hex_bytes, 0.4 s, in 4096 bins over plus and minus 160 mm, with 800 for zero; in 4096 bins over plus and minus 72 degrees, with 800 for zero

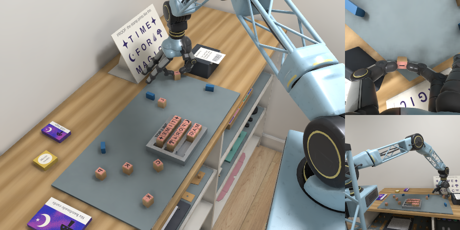R 18 960 1301, 0 100 0, -95 0 -31, 20, tips 0 -24 159, 30 124 157, 0 19 161, -30 124 158. Base. Camera 996, 0 67 74, 100 0 0

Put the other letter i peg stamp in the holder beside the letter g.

800800800800800800F968007FD7F080079C8518007ED7EA8007A2848800800800
